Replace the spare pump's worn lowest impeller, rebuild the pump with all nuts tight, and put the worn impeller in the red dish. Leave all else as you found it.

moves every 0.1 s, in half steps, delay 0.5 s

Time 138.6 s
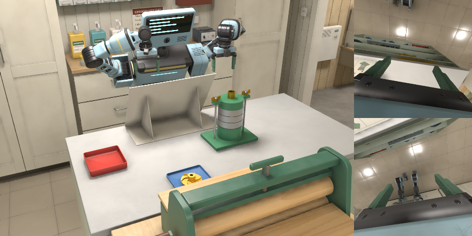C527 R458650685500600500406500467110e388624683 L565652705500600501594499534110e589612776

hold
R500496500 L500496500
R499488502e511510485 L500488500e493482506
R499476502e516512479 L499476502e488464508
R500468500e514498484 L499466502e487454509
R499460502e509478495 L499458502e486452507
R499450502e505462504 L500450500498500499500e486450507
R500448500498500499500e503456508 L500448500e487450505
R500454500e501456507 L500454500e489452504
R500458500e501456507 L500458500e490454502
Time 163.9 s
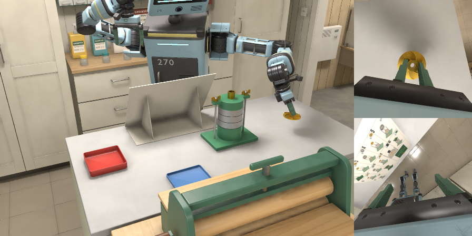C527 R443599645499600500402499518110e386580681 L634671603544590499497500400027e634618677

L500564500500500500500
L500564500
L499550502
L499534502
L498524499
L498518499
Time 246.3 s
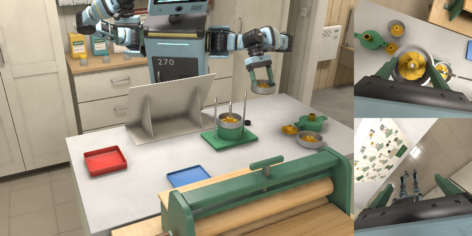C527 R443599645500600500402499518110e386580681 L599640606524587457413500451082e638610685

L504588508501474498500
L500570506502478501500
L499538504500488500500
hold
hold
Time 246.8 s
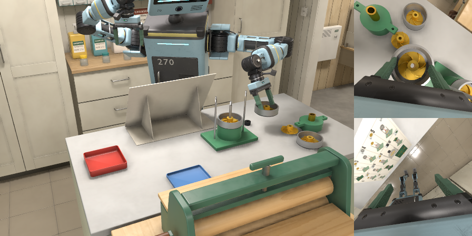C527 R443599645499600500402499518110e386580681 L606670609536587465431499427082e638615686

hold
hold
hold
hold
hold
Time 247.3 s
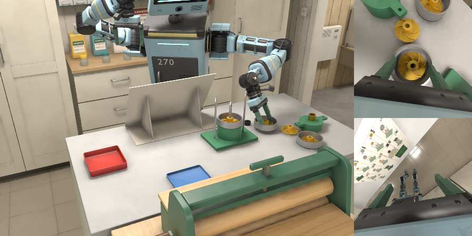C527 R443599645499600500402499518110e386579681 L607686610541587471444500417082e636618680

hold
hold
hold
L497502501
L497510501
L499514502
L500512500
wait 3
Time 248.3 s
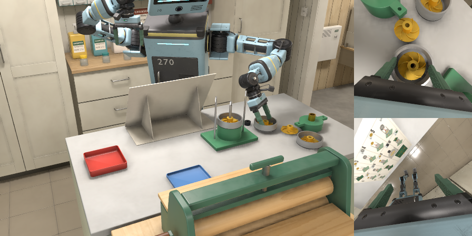C527 R443599645499600500402499518110e386579681 L607687610541587471443500418082e636618680

hold
hold
hold
hold
hold
hold
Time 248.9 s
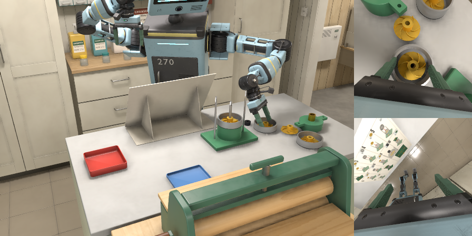C527 R443599645500600500402499518110e386580681 L607689610541587471443500418082e635618679

hold
L497504501500500500490
L497504501500500500490
L500504500500500500493
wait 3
L500492500
L500466500500504500500
L498438499500508500500
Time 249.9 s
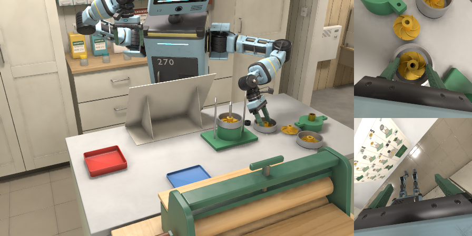C527 R443599645500600500402500518110e386580681 L606689610541587471443500418068e635619679

L494412498500516500500
L491398495500524500500
L486394491500528500500
L481396488500526500500
L474398483500526500500
L464400480500526500500
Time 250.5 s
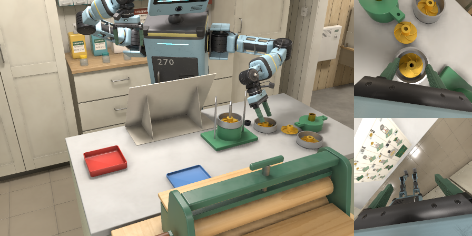C527 R443599645500600500402499518110e386579681 L606680610540587469440500420068e636617681

L453404475500526500500e487468469
L442412470500526500500
L432422464500526500500
L422438461500528500500
L413456456500528500500
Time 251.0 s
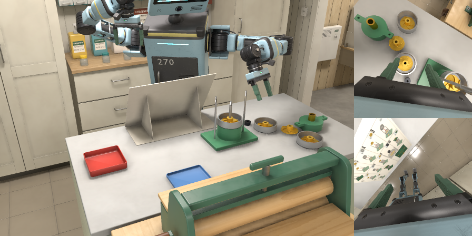C527 R443599645499600500402499518110e386580681 L601651607531587460422499438068e638613684

L408478453500526500500
L411514456500526500500
L422548461498526499500
L442576470498526499500e481518475
L460594479499526502500e495524490
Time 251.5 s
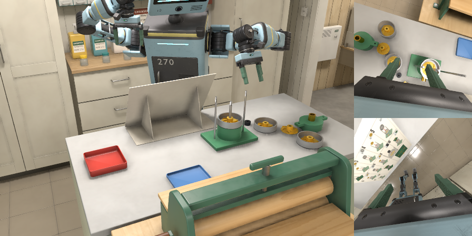C527 R443599645499600500402499518110e386579681 L583630598520587454408500460068e631604672

L474604488499526502500
L485604495500526500500
L492592498498524499500
L496570499497518501500
L497538501
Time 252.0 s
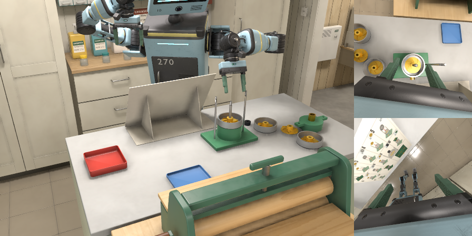C527 R443599645499600500402499518110e386579681 L562640587509587451401500483068e620604659

hold
L502500501500500500500
hold
hold
L500512500
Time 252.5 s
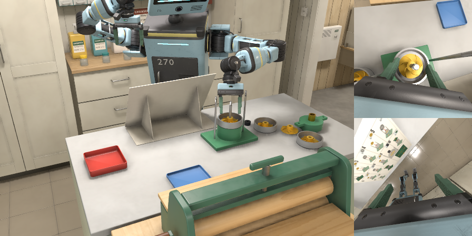C527 R443599645500600500402499518110e386580681 L559664586498587450400500504068e622613660

L500524500
L500528500
L500522500
L500514500
L500506500500500500524
L500500500
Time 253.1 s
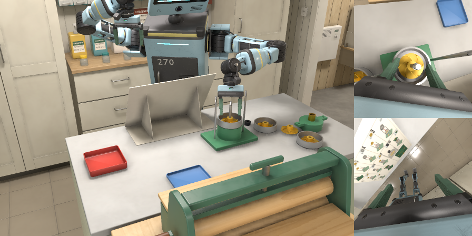C527 R443599645500600500402499518110e386580681 L559666586498587450400500504068e622614660

L500496500
hold
hold
hold
hold
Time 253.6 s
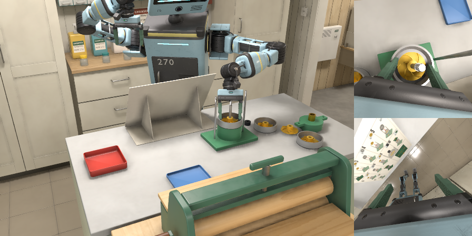C527 R443599645500600500402499518110e386580681 L559670586498587450400500504078e622615660

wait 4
L499492502
L499478502
L499458502
L497434501
L497418501e499464502
L497412501
L499412502
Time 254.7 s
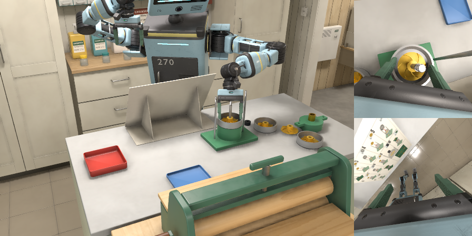C527 R443599645499600500402499518110e386580681 L559670586498587450400500504082e622615660

L499414502
L503410499
L518412497498494499500
L537418495498488499500
L568438492499486502500
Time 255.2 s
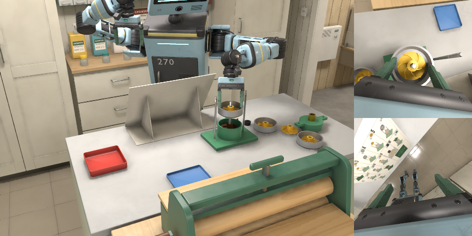C527 R443599645499600500402499518110e386579681 L559653586498587450400500504082e622609660

L593464489499486502500
L609490486498484499500e534502540
L609504486498484499500
L605522487498484499500
L595536490498484499500
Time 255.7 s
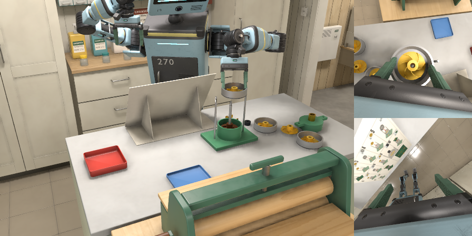C527 R443599645500600500402499518110e386579681 L563631585500587450400500500083e621602660

L585558491500484500500
L569574492500484500500
L554586494500484500500
L543594497500484500500
L530598499498484499500
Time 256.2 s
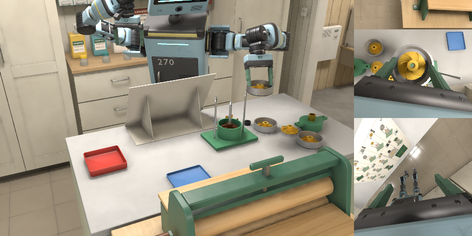C527 R443599645499600500402499518110e386580681 L591630582507587451401499485083e629604670

L521600500498484499500e501518503
L514602502500486500500e496514492
L508598500500486500500
L503590503501486498500
L499570502500488500500
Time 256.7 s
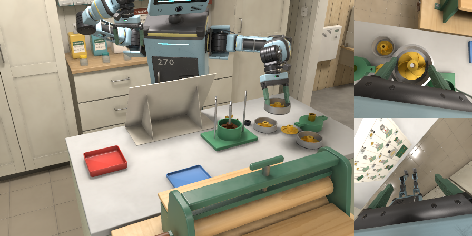C527 R443599645499600500402499518110e386580681 L609652579514587453404499470083e633612675

L497538503
hold
hold
L497494503
L497496501
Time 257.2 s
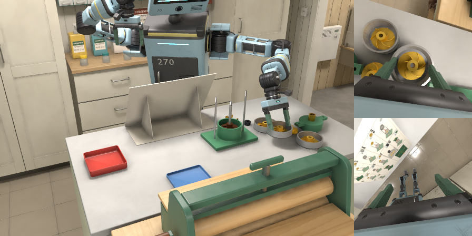C527 R443599645499600500402499518110e386579681 L614680579521587455410500457083e632617673

hold
hold
hold
hold
hold
